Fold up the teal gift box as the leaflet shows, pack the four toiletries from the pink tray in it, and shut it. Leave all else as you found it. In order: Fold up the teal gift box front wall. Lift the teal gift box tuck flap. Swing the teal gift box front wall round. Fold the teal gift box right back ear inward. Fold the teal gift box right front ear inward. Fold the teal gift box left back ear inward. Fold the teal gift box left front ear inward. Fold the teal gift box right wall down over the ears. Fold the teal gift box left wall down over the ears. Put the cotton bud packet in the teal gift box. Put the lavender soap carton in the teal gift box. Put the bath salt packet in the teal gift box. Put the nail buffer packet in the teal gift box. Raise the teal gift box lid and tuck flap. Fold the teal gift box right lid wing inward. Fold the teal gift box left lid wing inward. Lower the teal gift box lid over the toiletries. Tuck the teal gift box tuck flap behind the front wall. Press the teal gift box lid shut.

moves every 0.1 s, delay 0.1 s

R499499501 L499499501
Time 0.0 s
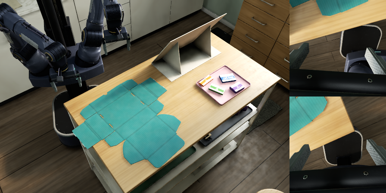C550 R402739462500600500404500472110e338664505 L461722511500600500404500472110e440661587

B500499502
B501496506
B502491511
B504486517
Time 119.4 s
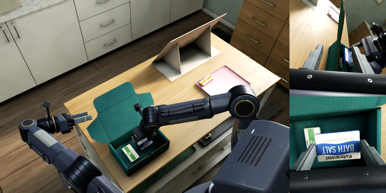C550 R495748398484596522580500560084e579665383 L440719407586521546549441436056e450693333

hold
hold
R502499500
R503499500
hold
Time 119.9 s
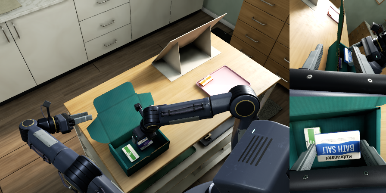C550 R496748398484596522580500560084e580665383 L440719407586521546549441436056e450693333

hold
hold
R501519500
R501538500
R502538500
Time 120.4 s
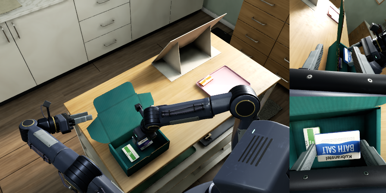C550 R496753398484596522580500560084e577667385 L440719407586521546549441436056e450693333

R502528500500499501510
R502514500
R501504499
hold
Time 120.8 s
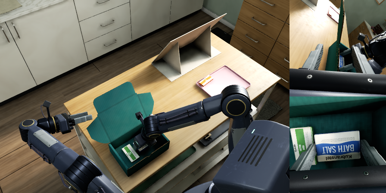C550 R496763399483596522580500560094e574668386 L440719407586521546549441436056e450693333

hold
hold
R503478499
R506459500
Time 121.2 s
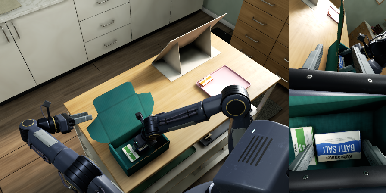C550 R496760398483596522580500560094e576667385 L440719407586521546548441436056e450693333

R513458504
R522469510500500500503
R533481517
R542491522500499500504
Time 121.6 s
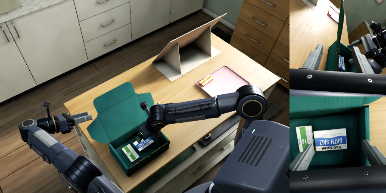C550 R503747401483596522580501560094e585664382 L440719407586521546548441436056e450693333

R545495525
R546496525500499499500
R545497526
R543498528500499500500
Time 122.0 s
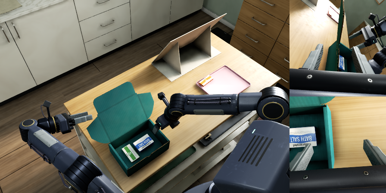C550 R522745412483596522579500562098e601662378 L440719407586521546548441436056e450693333

R538500533
R534501537500499500500
R532502542
R529503542500499499500
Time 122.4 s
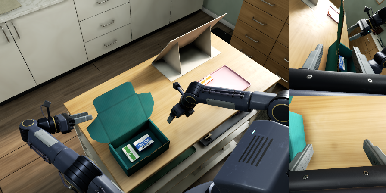C550 R539745430482596521578501563098e610662375 L440719407586521546549441436056e450693333

R529504543
R530503543500499500500
R530503543e503508517
R529503542501499500500
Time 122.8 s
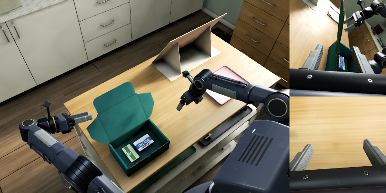C550 R551747448482596520577501564098e611664381 L440719407586521546549441436056e450693333

R529503543
R528503542501499500500
R529503544
R528503542500499500500
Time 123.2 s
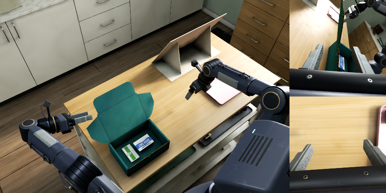C550 R563748467482596521576501565098e611669390 L440719407586521546549441436056e450693333

R529503542
R529503543501499500500
R529503542501499500500
R528503542
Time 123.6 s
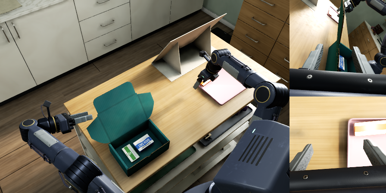C550 R576750486481596520575501567098e611678401 L440719407586521546549441436056e450693333

R528503542
R527504539501499500500
R517502524
hold
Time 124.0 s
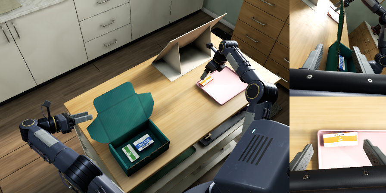C550 R586752501481596520574501567098e610687411 L440719407586521546549441436056e450693333

hold
hold
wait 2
R499499499
hold
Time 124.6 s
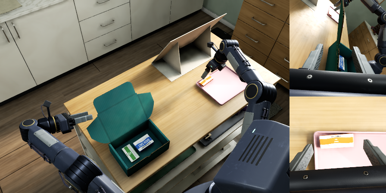C550 R586752502481596520574500567098e610689412 L440719407586521546549441436056e450693333

R499499499
hold
hold
hold
R500513499
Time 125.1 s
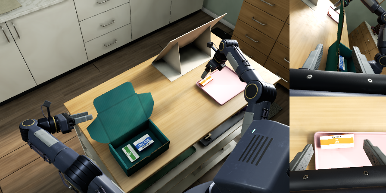C550 R585752502481596520574500567098e610689412 L440719407586521546549441436056e450693333

R500527499500501500500
R501529498
R501523498
R500518499
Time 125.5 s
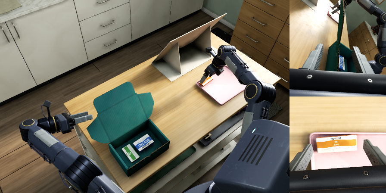C550 R586763502481596520575500567098e611691414 L440719407586521546549441436056e450693333

R500514499
R500508499
hold
hold
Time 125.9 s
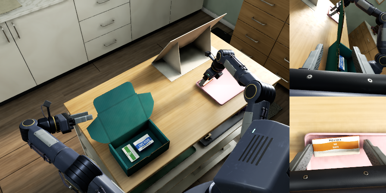C550 R585767502481596520575500567098e611692415 L440719407586521546549441436056e450693333

R500498499500500500460
R500498499500500500460
R500499499500500500460
hold
R500499499500500500490
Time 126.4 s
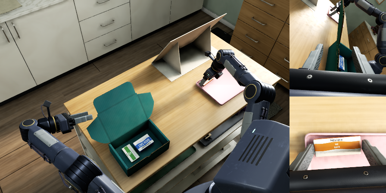C550 R585767502481596520575500567088e611692415 L440719407586521546549441436056e450693333

R500499499500500500490
R500499499500500500490
R500499499500500500490
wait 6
R502482492
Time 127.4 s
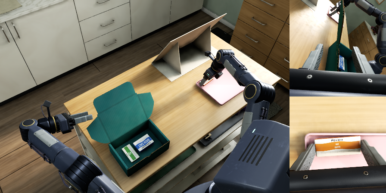C550 R585767502481596520575501567086e611693415 L440719407586521546549441436056e450693333

R504467483
R507465470
R509474460500501500500
R511479454
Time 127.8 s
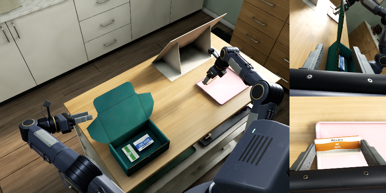C550 R588755491481596521575500566086e615680403 L440719407586521546549441436056e450693333

R511481452
R510482451499501500500
R506483452
R497486457
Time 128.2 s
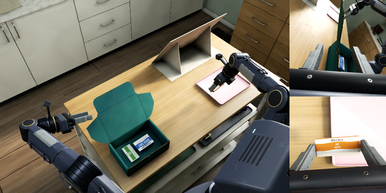C550 R592747471482596521576500565086e619668384 L440719407586521546549441436056e450693333

R485490460499501500500
R471495466
R461497468
R457499469500500500500
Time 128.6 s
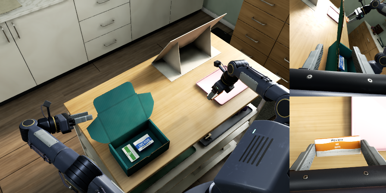C550 R581744455482596521577500564086e618663374 L440719407586521546549441436056e450693333

R457499470500501500500
R457499470
R456498469
R458499470500501500500
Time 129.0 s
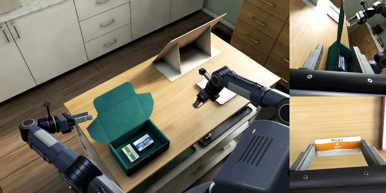C550 R562744443483596521577500563086e617662371 L440719407586521546549441436056e450693333

R458499470
R458499471
R458499471
R456499469500501501500
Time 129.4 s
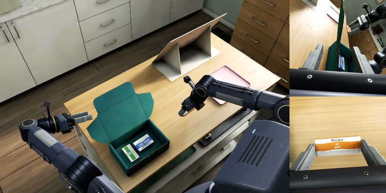C550 R544744430483596521578500563086e614662374 L440719407586521546549441436056e450693333

R457499469e485503517
R457499470
R459499471499501500500
R457499470
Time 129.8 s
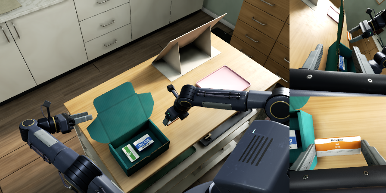C550 R525744417483596521579500561086e606663381 L440719407586521546549441436056e450693333

R457499470
R457500470500501501500
R458501471
R458507472
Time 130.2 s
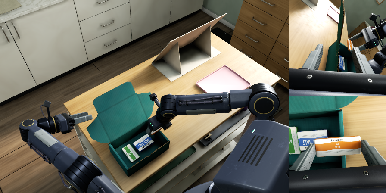C550 R507744405484596521580500560086e591665386 L440719407586521546549441436056e450693333

R461512476
R477509486
R492503494
hold
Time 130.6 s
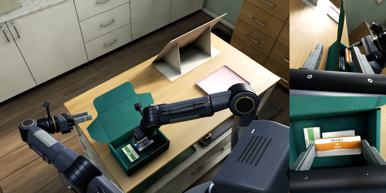C550 R496748398483596521580500560086e580667387 L440719407586521546549441436056e450693333

R502499500500501500500
hold
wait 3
R502499500
R503499500
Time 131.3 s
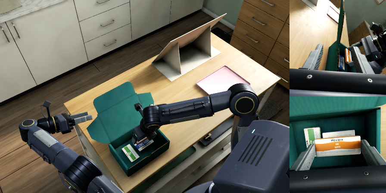C550 R496748398484596522580500560086e580667387 L440719407586521546549441436056e450693333

hold
hold
hold
R501515499
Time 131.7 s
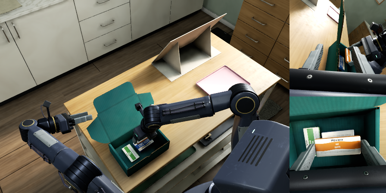C550 R496748398484596522580500560086e581667387 L440719407586521546549441436056e450693333

R501529499501499500500
R501530500e490507509
R501522499500500500513
R502512499
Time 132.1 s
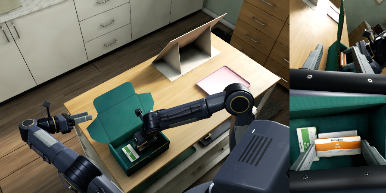C550 R496759398484596522580500560086e577669390 L440719407586521546549441436056e450693333

hold
hold
R501500500
hold
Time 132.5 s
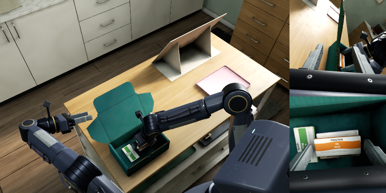C550 R496760398484596522580500560099e576670390 L440719407586521546549441436056e450693333

hold
hold
R503479499 L510500502501500500495
R507461499500499501489 L519502505502500501488e504491495
R514461501500494504500 L524502507
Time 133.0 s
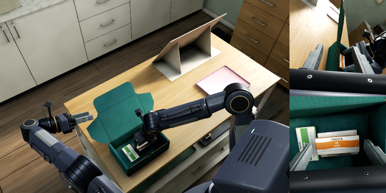C550 R497752398483596522580500560099e581667388 L444720408586521546549442435056e451691332

R520473505500489506476 L523503509500500500480
R525482508500486507500 L523504511
R528486510500484508481 L522504510500500500474
R530488510499483509500 L514502506500500501500
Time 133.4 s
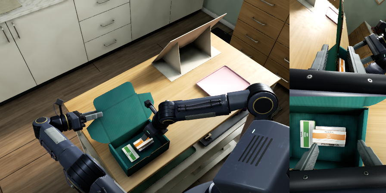C550 R507743401470594517566508575063e599664384 L453722413586520546548442435021e455687332

R530489510499483509492 L505500502500500501479
R528489512500484509500 L501500499
R525489514500484508500 L501500499
R522489518500483508500
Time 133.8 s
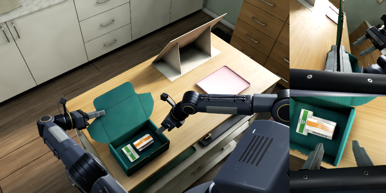C550 R518738407455589507545516588055e614662374 L454722413586521546549442435002e455687332

R521489522500482509500
R520489524499483509500
R519489523499483508500
R518490524500483509500
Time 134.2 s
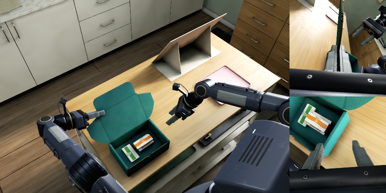C550 R527734417444582493520521596055e618663373 L454722413586521546549442435002e455687332

R515491524500483509500 L501499498501500501500
R506493524500483508500 L505495493506500504500
R496495524500483508500 L509492488510500507500
R487497524500483509500e498527549 L511490485513500509500
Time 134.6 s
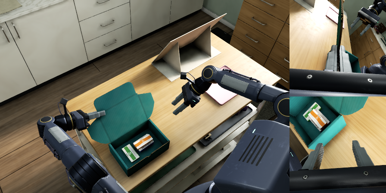C550 R529731427437575478492522597055e619669385 L456720411585522548552450431002e457683328

R482499524500484509500 L511491485513501510500
R480499525500484509500 L511492485513501510500
R479499524500484509500 L512493484513501510500
R479499525500484509500 L512494483513501510500
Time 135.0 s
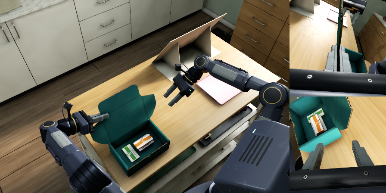C550 R521731438435566462466520592055e614682405 L460717405582524553558472423002e461675319

R479499524500484508500 L511496484512501509500
R479499524500484508500 L507498490507501506500
R481500522500485508500 L503499495
R488500514500491506500
